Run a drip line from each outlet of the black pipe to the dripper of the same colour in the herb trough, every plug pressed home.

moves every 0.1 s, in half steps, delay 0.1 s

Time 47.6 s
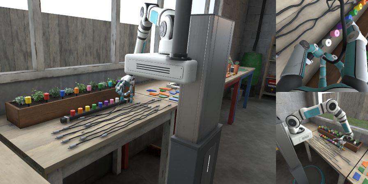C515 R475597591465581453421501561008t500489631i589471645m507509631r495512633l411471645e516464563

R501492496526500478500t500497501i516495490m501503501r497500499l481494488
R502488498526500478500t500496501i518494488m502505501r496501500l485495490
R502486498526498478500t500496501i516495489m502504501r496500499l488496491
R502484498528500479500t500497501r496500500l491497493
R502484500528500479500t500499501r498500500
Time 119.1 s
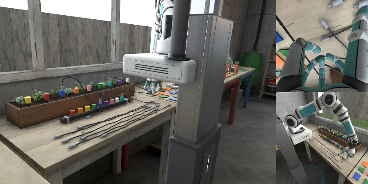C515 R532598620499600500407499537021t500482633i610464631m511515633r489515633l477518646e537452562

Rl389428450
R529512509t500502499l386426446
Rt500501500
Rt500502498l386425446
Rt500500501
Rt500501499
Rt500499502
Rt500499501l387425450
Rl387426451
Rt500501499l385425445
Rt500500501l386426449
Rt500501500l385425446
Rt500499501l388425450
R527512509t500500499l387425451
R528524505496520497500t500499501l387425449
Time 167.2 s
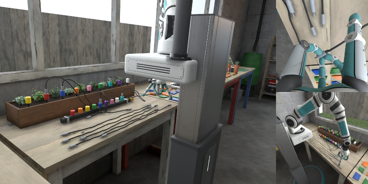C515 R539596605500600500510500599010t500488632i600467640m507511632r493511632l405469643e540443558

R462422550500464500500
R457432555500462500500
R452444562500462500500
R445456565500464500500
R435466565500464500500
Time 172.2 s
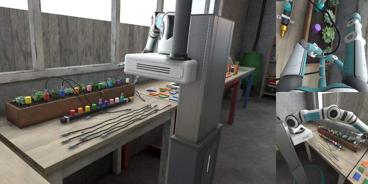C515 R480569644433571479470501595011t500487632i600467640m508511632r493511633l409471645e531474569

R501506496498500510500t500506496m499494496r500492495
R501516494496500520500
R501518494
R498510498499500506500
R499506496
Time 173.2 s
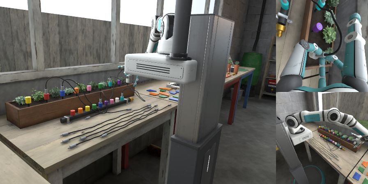C515 R480573644430569479470499595010t500487632i600467640m508510632r493511633l409471645e532478570

R509498497504500489500
hold
hold
hold
hold
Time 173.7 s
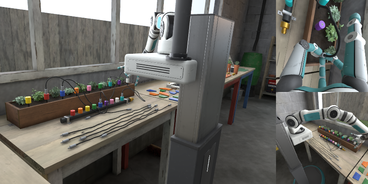C515 R481573644436575481470499595010t500487632i600467640m508510631r493512633l409471645e531474569

Rt500509493m497493495r501488492
R504500499t500511492m496493494r501487491
R502502498
R503504496
R503508496m497493495
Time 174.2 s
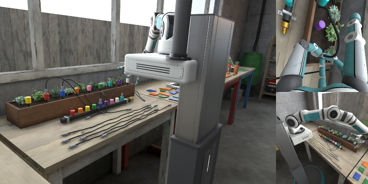C515 R481574644436575481470499595010t500487632i600467640m507510631r493512633l409471645e531475569

R503508496
R503506496
hold
hold
R500500498506492491500t500506497m498496498r501493496
R500496498514482480500t500500501m500499500r500499500
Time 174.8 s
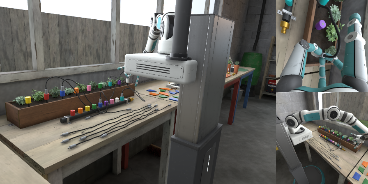C515 R481574644437575481470499595010t500487632i600467640m507510631r493512633l409471645e531475569

R500492498516478477500t500499500m500501500r500501500
R500490498516478477500m501501500r500501500
R501490496517476475500t500499498r499502500
R501488496517476475500
R501486496516478477500m501500499
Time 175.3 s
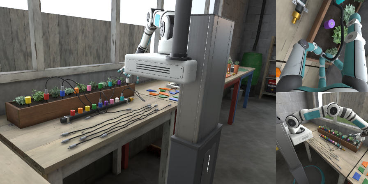C515 R482573644459589482450494586014t500485633i600467640m508511632r492512633l409471645e525470567

R499488496516478477500
R499490496516478477500
R501490496516478477500i501500499r500501500l499500499
R501490496516478477500i502499498l496499498
R501488496517478475500i505498496m500500501l492497495
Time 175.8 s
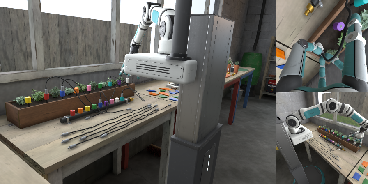C515 R482571644482598490432495573015t500484632i600467640m509511631r492513633l409471644e519463564

R501490496515478474500t500500501i508497493m500501502r499500500l487495492
R501490496514480478500i509497493l488496491
R501496496509488485500i508498494m500501501l489496491
R500496498505496495500i506499495l492497493
Rl493498494
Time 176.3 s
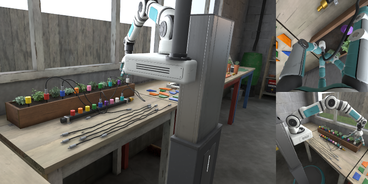C515 R483570644500600500421500561016t500484633i611464631m509512633r491513633l394465634e513458560

Ri502499498
Rt500502500m499499500r501498500l497499497
R501498496t500505500m497496500r503495500
R501500494t500505500
Rt500505500m497496500r503495500
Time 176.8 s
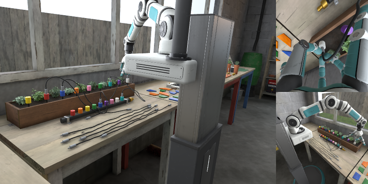C515 R483570644500600500421500561010t500487633i612463630m508511633r492511633l388463629e513457560

Rt500505500m499500500r503495500
R500500498t500500499r504495500
R502504500t500502499m499499499r502499498
R502508498t500505497i499500501m496495497r504496495l501500502
R503512496t500505497i498501502l502501502
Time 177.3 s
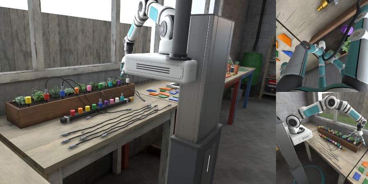C515 R483570644500600501421500561005t500490632i613463629m507510633r494508634l387463629e513457560

R503518494l503501503
R503524494i498501502l505502504
R503524494
hold
R503516492
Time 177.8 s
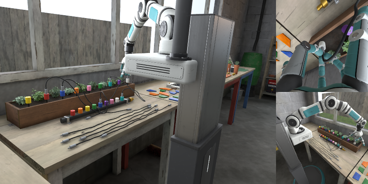C515 R483571644500600501421499561005t500490632i610464632m507510633r493508634l392465633e513458560

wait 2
R503508494t500503499m497496498r503497497
R503500496t500498500i501500499m500500499r500501498l498499499
R503498496t500493501i502499498m503504500r497506499l496499497
R502496498t500491501i503499497m504505500r496507499l495498496
R503484505t500492501
R506470511t500496500
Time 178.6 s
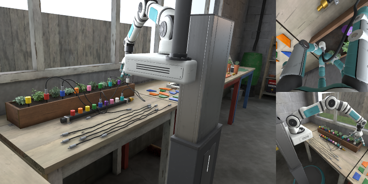C515 R483571644500600500421500561014t500485633i611464631m509512632r492511632l389464631e513458560

R508452514t500499500
R510438510
R521432494
R538436472
R554452447500504500500
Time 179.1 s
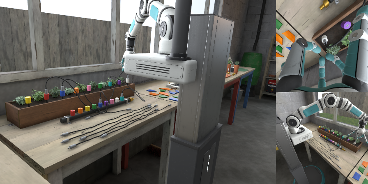C515 R485559647500600501421500561021t500481633i611464631m511515633r489515633l387463629e515452558

R566474429500510500500
R568492419498520500500
R564498416498530500500
R553504410500536500500
R540506404500538500500
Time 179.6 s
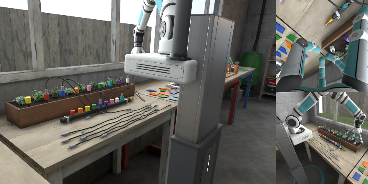C515 R501553629500600501430499572021t500481633i611464631m511515633r489515633l387463629e523432547

R521510398498538500500
R503512395498538500500
R489514394498538500500
R482514397500536500500
R478516396500536500500
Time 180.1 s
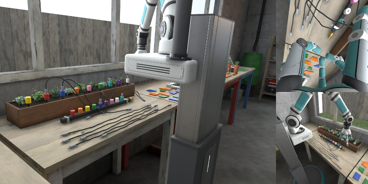C515 R506556602500600501460499592021t500481633i611464631m511515633r489515633l387463629e526419534

R478516396498538500500
R480516397498538500500
R480518399500536500500
R479524401500536502500
R481532405500538502500
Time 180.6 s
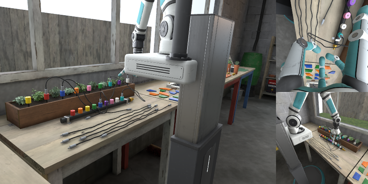C515 R500561575501600501493499600021t500481633i611464631m511515633r489515633l387463629e522413523

R484554420498538502500
R487574437498536500500
R493590462500534500500
R497598481500528502500
R501600494500516502500
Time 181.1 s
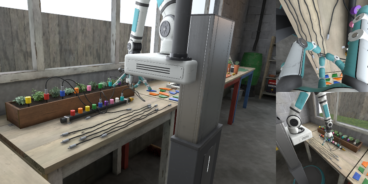C515 R495577556501600501527499596021t500481633i611464631m511515633r489515633l387463629e513418527

R502596498
R502580498
R504562501500500500500
R509548508498500500500
R515542517496500497500
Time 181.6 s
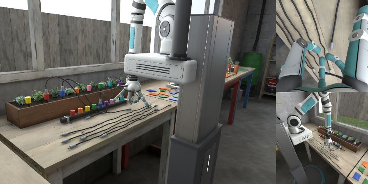C515 R495601555501600500533500594021t500481633i611464631m511515633r489515633l387463629e503437543

R526532535500492500500
R536522549502484502500
R543510555504474503500
R545502555502468502500
R542496559502464500500
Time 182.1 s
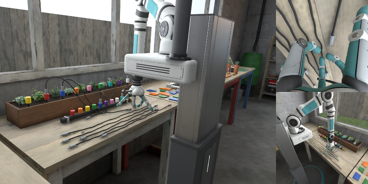C515 R503609565501600500523500597021t500481633i611464631m511515633r489515633l387463629e509445552

R540496560500462500500
R536498561500462500500
R531498563500464500500
R525498565500464500500
R520498567502462500500
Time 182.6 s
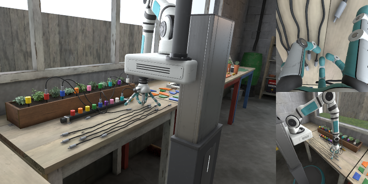C515 R512608582500600500489500599021t500481633i611464631m511515633r489515633l387463629e520447557

R516496568502462500500
R510496567500464498500
R504496570500464498500
R498496569502464500500
R492496564500464500500
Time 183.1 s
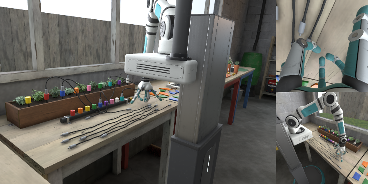C515 R516608600500600500456500590021t500481633i611464631m511515633r489515633l387463629e524452561

R490496557500464500500
R488498545502464500500
R493496529502466500500
R502494498500480500500
R514490470500496500500
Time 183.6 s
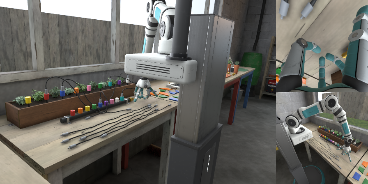C515 R513608614500600500429500570021t500481633i611464631m511515633r489515633l387463629e524457563

R521484443502504500500
R520482424502506500500
R504482413500506500500
R482484409
R461486414500504500500
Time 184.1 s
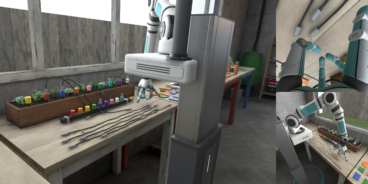C515 R517604600500600501429499571021t500481633i611464631m511515633r489515633l387463629e525448559

R448490419500506500500
R445492425498506500500
R448492430498504500500
R456492441500504500500
R463494448500504500500
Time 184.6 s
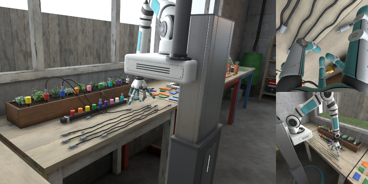C515 R504602579500600501432500574021t500481633i611464631m511515633r489515633l387463629e514441552

R472494462500504502500
R480496474500504502500
R490498486
hold
R502498498
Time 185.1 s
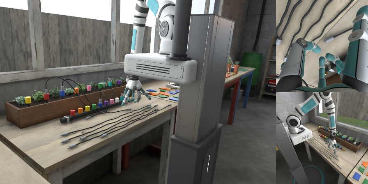C515 R497601570500600501435499576021t500481633i611464631m511515633r489515633l387463629e508439548

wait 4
R502500500
hold
hold
hold
R495506493500504500500
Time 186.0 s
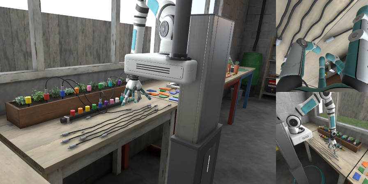C515 R497601570500600501435499576021t500481633i611464631m511515633r489515633l387463629e508440548

R488516486498510500500
R481524480498510500500
R478528478500510500500
R480528478500510500500
R485526481500510500500
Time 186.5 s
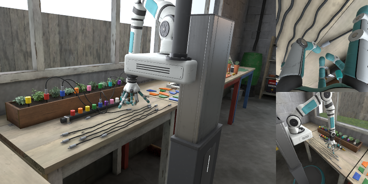C515 R493606566500600500441500580021t500481633i611464631m511515633r489515633l387463629e503444548

R490526488500508502500
R495524493
R498518498500502500500
R500512498
hold
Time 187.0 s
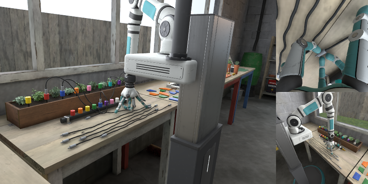C515 R490613564500600499445501584021t500481633i611464631m511515633r489515633l387463629e499450550

hold
hold
hold
hold
hold
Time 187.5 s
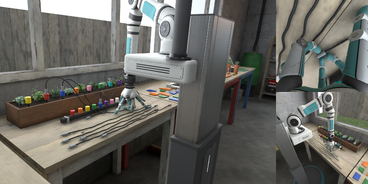C515 R490614563500600500445501584021t500481633i611464631m511515633r489515633l387463629e499450550

R502500500t500504500i502499498m498497500r502497500
Rt500505500m497496500r503496500
Rt500505500m497496500r503496500
Rt500505500m497496500r503496500
Rt500501499m499499499r501499499
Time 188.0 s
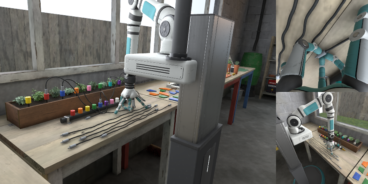C515 R490614564500600500445501584014t500485633i613463630m509512633r491512633l387463629e499450550

Rt500505497i499500501m497496497r503496497l502501502
Rt500508493i496501504m495493494r505493494l505502504
Rt500511492i492503507m494492493r506492493l507502506
Rt500510493r505492494l506502505
Ri494502505m495493494l506502505
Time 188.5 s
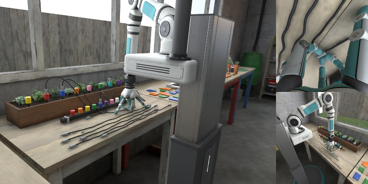C515 R490614564500600500445501584010t500487632i610464632m507510632r493511632l389464630e499450550

Ri494502505l506502505
Ri494502505
R500492498
R501476494
R498462479l506502505
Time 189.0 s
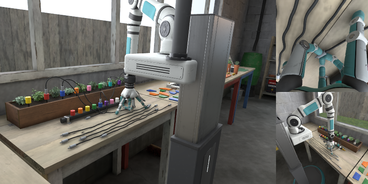C515 R490613564501600499445501584009t500488632i604467637m507511632r493511632l391465633e499450550

R496456455l506502505
R488454433i499500501l506502504
R481456415496500497500l506502504
R480466421l506502504
R486480445500498500500l507502504
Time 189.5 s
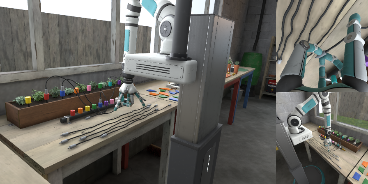C515 R488602550501600499445501584009t500488632i600468640m507511632r493511632l400468640e496439539

R490488466502498502500
R492490474503498505500
R492490474503498505500l503501501
R493490472503498505500
R491490472503498505500l503501501
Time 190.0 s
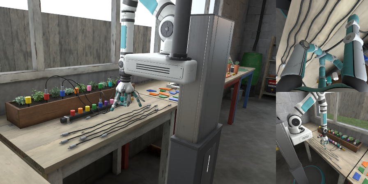C515 R484599540499600501444499583009t500488632i598468641m507511632r493511632l407470644e492434532

R484486463500498502500
R471478438493496493500
R458472417490494490500
R449468411497492495500
R445468413502492502500
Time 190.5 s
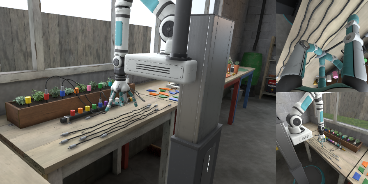C515 R478594526502600499442502581009t500488632i598468641m507511632r493511632l410471645e486430520

R438468418501492504500
R433468421499494504500
R428466424500494502500
R428466426500494502500
R426466428500492502500
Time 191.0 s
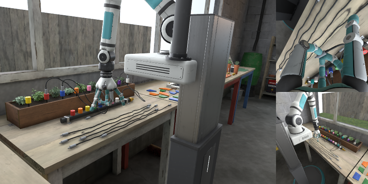C515 R460586504500600500436500577009t500488632i598468641m507511632r493511632l410471645e483424498

R425466433498492500500
R419464441498494500500
R416464448498494502500
R410462457500494502500
R409460465500492500500
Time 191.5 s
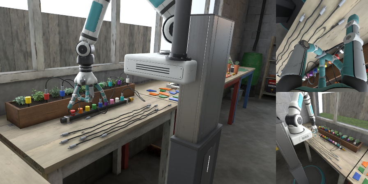C515 R439577486500600500432500573009t500488632i598468641m507511632r493511632l410471645e483422485

R406458471498492500500
R404460479498494502500
R403460488500494502500
R402464501500492502500
R402466515500492502500
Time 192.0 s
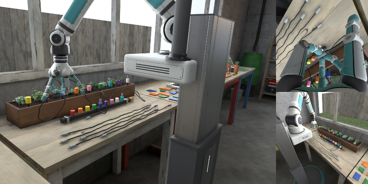C515 R413567479500600500427501569009t500488632i598468641m507511632r493511632l410471645e479426481

R404472533500494500500
R409478551500494500500
R416486560500494502500
R419492565500494502500
R424508561500494502500
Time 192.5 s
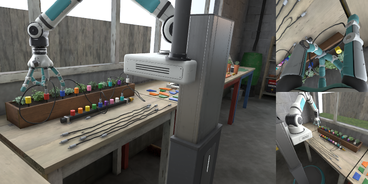C515 R387560489501600499423501564009t500488632i598468641m507511632r493511632l410471645e469437485

R436534551
R454552538502498502500
R478558520
R495554507
R502542500
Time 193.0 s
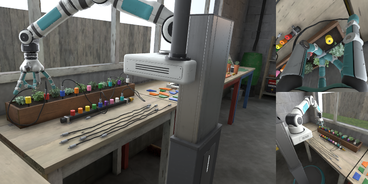C515 R371570500501600499421501561009t500488632i598468641m507511632r493511632l410471645e459455491

R504528501
R504512501
R504504501
hold
hold
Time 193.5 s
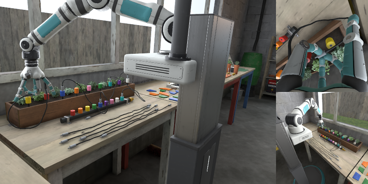C515 R371577501500600500421500561009t500488632i598468641m507511632r493511632l410471645e458460491

hold
hold
R504496501
hold
hold
R504498501
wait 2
R504506499
R507516495
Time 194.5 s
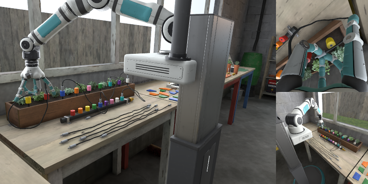C515 R371577501500600500421500561009t500488632i598468641m507511632r493511632l410471645e458459491

R505520495
R503518496
R501518496500498500500t500508495m497493496r504493495l501500501
R499516496
R499512496500500500500
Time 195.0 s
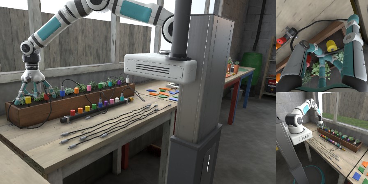C515 R372581500500600500421500561009t500488632i598468641m506511632r493511633l410471645e457462491

R499504496
R502484498
R506462499
R519438495495500505500
R537428488488500508500
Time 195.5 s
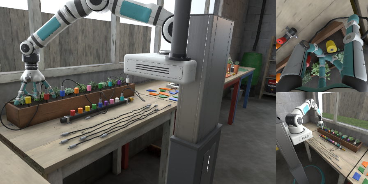C515 R372579500500600500421500561010t500488633i598468641m506512633r493511634l411471645e457461491

R563442479484500511500
R584468473481500515500
R597490481481500515500
R600502498481500515500
R595518525479500514500
